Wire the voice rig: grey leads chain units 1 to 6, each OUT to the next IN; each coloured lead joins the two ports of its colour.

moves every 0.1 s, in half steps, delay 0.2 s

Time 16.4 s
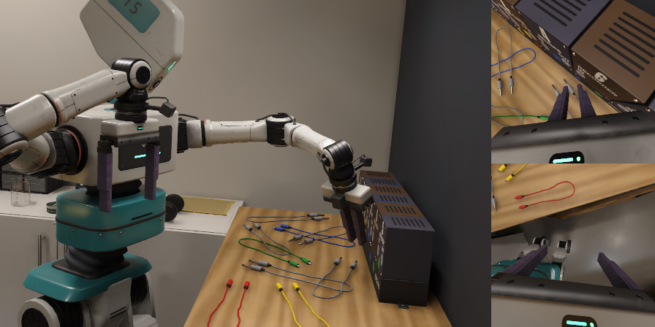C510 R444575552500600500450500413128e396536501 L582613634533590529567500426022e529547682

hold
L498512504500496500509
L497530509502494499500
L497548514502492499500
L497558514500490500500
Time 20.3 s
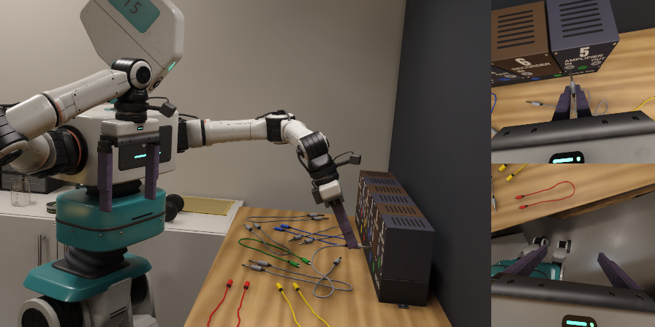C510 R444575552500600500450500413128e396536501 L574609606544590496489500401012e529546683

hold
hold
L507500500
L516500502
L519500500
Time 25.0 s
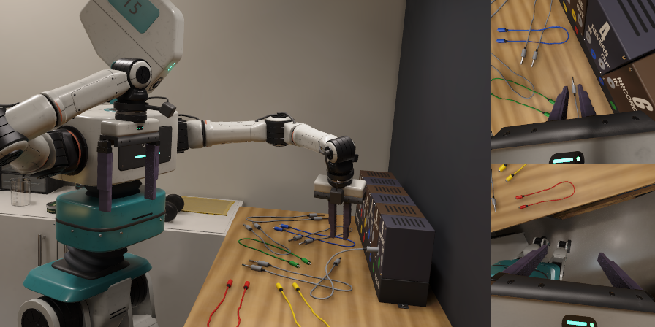C510 R444575552500600500450500413128e396536501 L572613643513594532592500462022e529548688

L497532499
L498550501
L498560501
L497560499499502498500
L499552498
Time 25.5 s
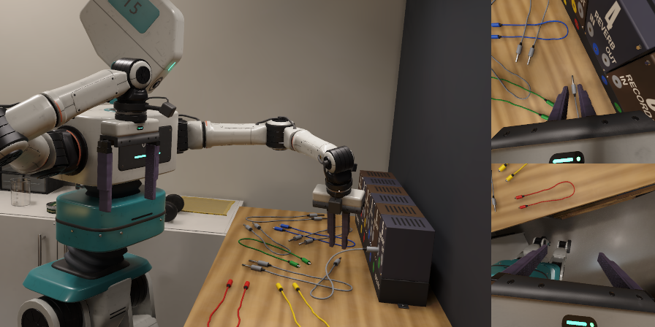C510 R444575552500600500450500413128e396536501 L571623643513594532592501462022e529552688

L500536500
L500522500
hold
L500502500
hold
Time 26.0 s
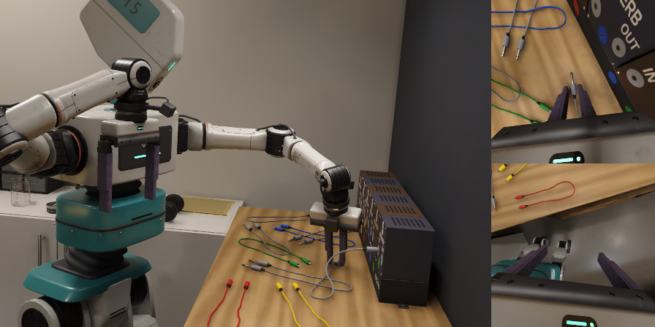C510 R444575552500600500450500413128e396536501 L571632643514594531592500461022e529556688

hold
hold
L500500500500500500477
hold
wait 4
L502490499500504500500
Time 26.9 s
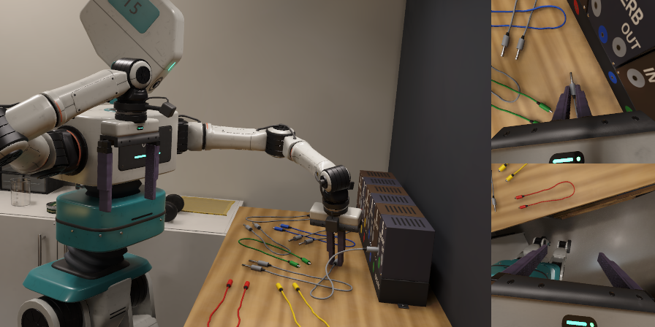C510 R444575552500600500450500413128e396536501 L571632643514594531592499461012e529556688

L504474495500514500500
L506446487500532500500
L510412479500552500500
L512392478501568502500e492444524
L512390482501578502500
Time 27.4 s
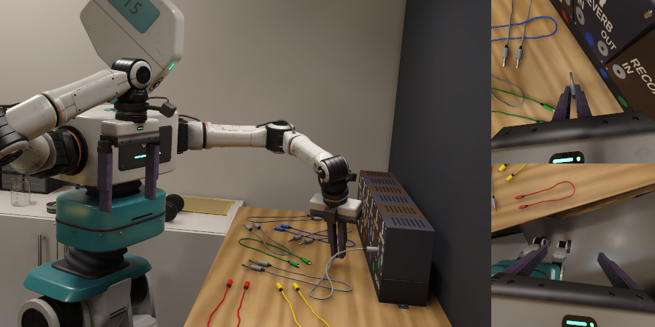C510 R444575552500600500450500413128e396536501 L572620640521594527580499440012e529551691

L511410502501582502500
L506444532501586502500
L510486548500584500500
L518524550500574500500
L524542537500552500500
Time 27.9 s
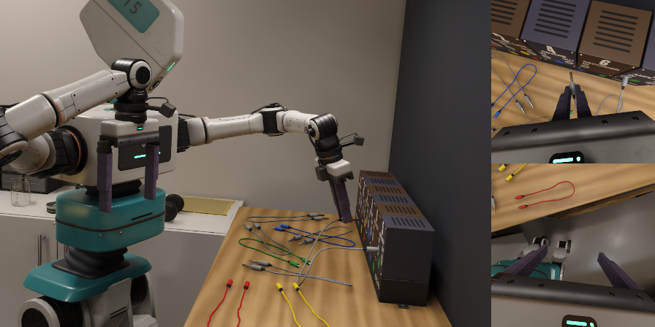C510 R444575552500600500450500413128e396536501 L575601644534594504514499401012e523544710

L521540515502524499500
L516526502
L506510498
L500502500500500500500
hold
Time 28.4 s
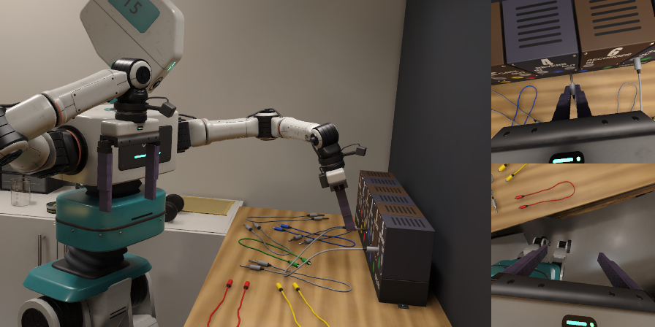C510 R444575552500600500450500413128e396536501 L580609648535594497490500400012e520548716

hold
hold
L506502501
L513502501
L516502499
L518500498
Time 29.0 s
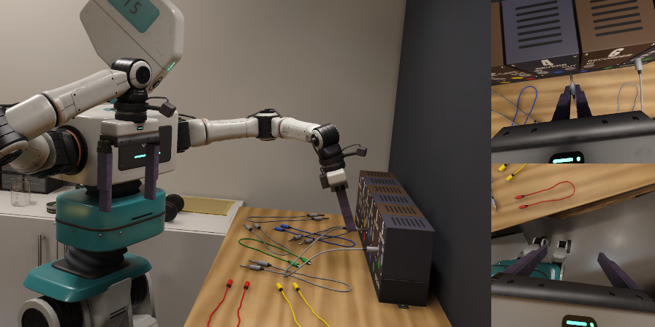C510 R444575552500600500450500413128e396536501 L581609648534594497490500401012e521548716

L524500496
L529500498
L531500496
L534500497
L537500498
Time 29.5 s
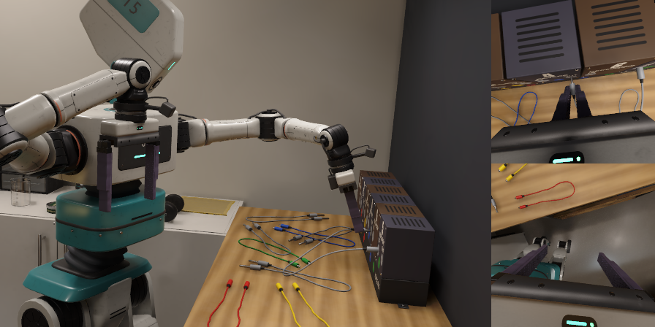C510 R444575552500600500450500413128e396536501 L587609648533594497490500401012e522548712

L544500498
L537500498
hold
hold
hold
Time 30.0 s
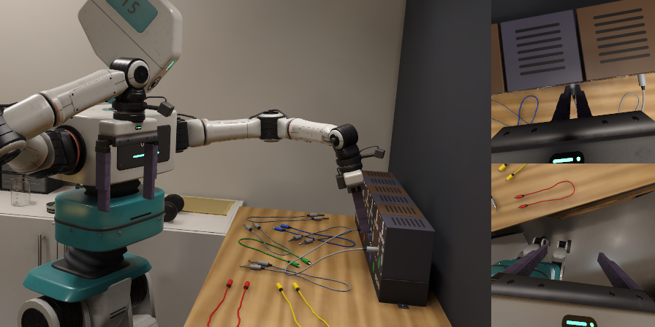C510 R443575552500600500450500413128e396536501 L590609647531595497490501401012e524548708

L512500500
L498500501
L496500501
hold
hold
hold
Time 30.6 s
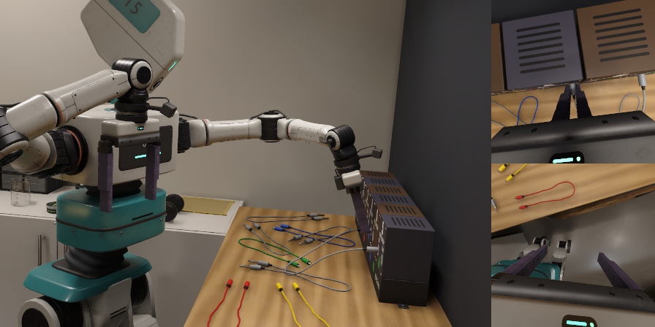C510 R444575552500600500450500413128e396536501 L590609647534594497490500401012e523549711

L497498499500500500510
hold
hold
hold
L497498499
L488490500
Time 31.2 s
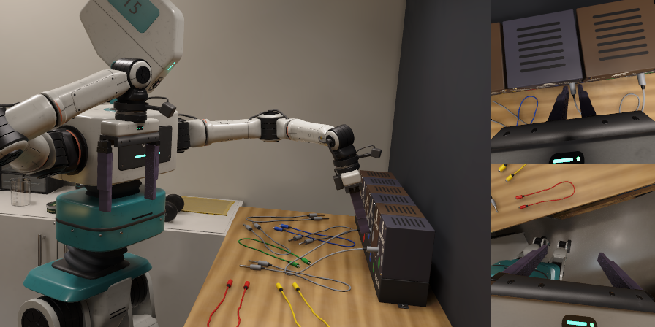C510 R444575552500600500450500413128e396536501 L589609647534594497490500401022e523549711

L472476501500504500500
L447464499500512500500e481482534
L422460494500520500500
L405484483500536500500
L396514472501550502500
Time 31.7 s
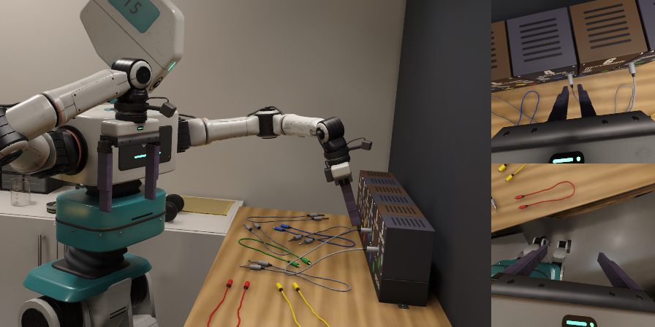C510 R444575552500600500450500413128e396536501 L578602647534594493481500402022e520546717

L396534465499558503500
L399540463499560503500
L406538466501558502500
L415536469501552502500
L440526477499538503500
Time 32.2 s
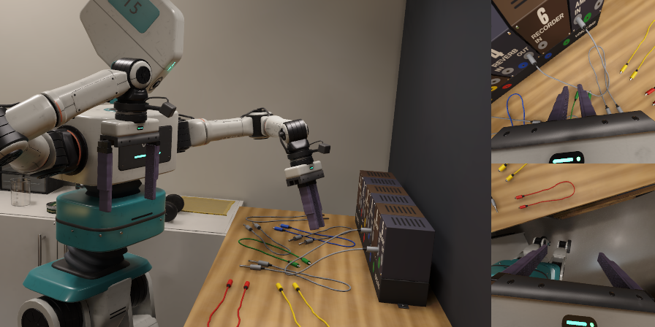C510 R444575552500600500450500413128e396536501 L551609638527594478435501424022e514550726

L462516486499522503500
L483508492499510503500
hold
L500500500500500500500
hold
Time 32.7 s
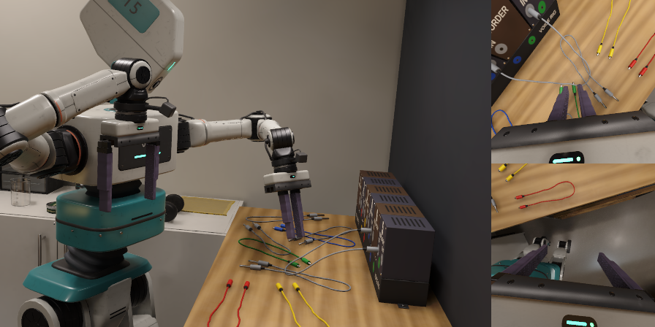C510 R444575552500600500450500413128e396536501 L541613635521594473421500439022e514551727

hold
hold
L501514502
L501532502
L500550500
L499560498e502508496
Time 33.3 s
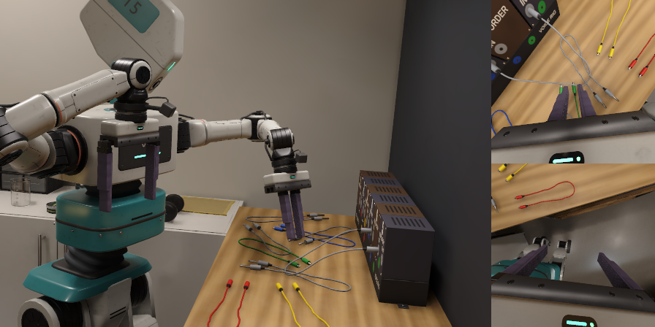C510 R444575552500600500450500413128e396536501 L541615635521594473421500439022e514552727

L499558498
L500548500
L501536502
L500522500
L500510500
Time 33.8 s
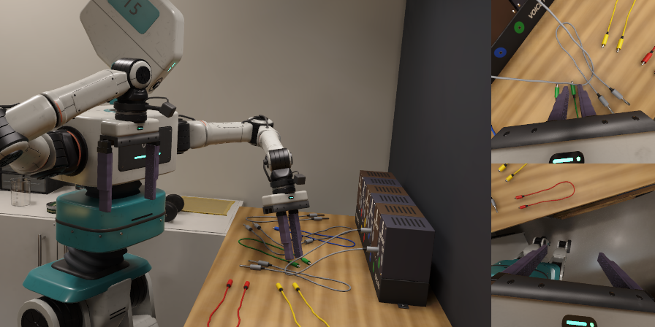C510 R444575552500600500450500413128e396536501 L541630635521594473421500439022e515555726

hold
hold
hold
hold
L500500500500500500477
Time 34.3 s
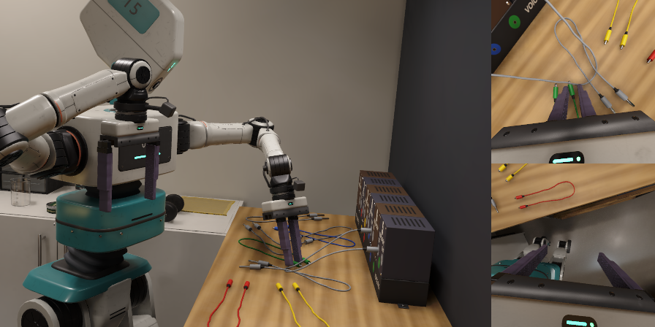C510 R444575552500600500450500413128e396536501 L541632635521594473421500439022e515556726

hold
hold
hold
hold
hold
L502494499501498502500
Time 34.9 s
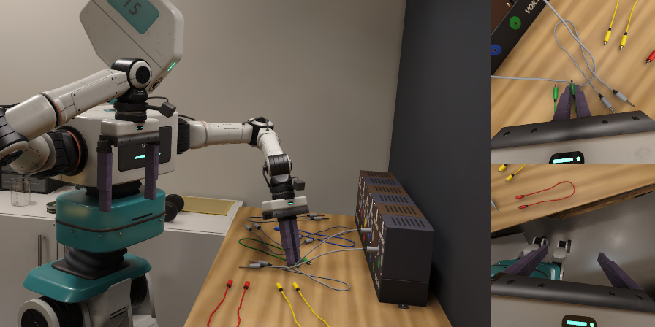C510 R444575552500600500450500413128e396536501 L541631635521594472421500439011e515556726

L506480494501494502500
L518450484500486500500
L527420473502478499500
L541408457502470499500
L556416440500460500500
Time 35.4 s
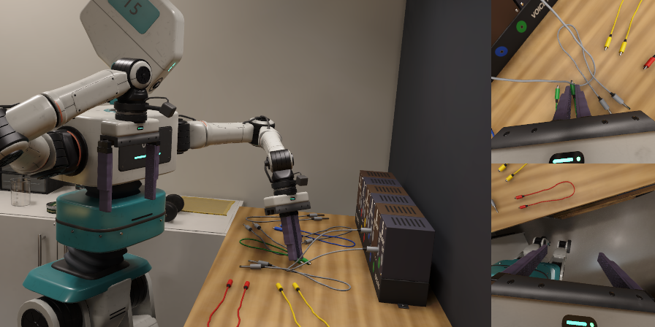C510 R444575552500600500450500413128e396536501 L544624632523594474426500433010e517552722

L568434425500454500500
L573452414500450500500e539464377
L577466409501446497500e528466367
L582476410499446496500
L578502423498456497500
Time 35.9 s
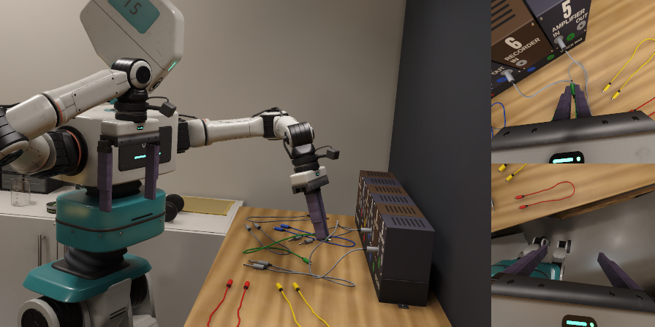C510 R444575552500600500450500413128e396536501 L561605613530595487460500408010e528543692

L570540447498470497500
L555556471498484497500
L533546485
L516528492
L507516493
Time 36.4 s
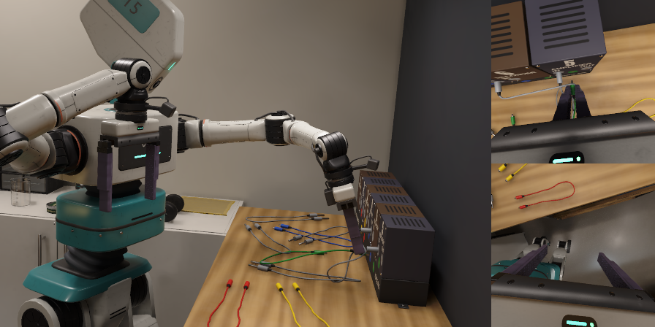C510 R444575552500600500450500413128e396536501 L578611598533594498491501400010e528547669

hold
hold
L499500503500500500500
hold
hold
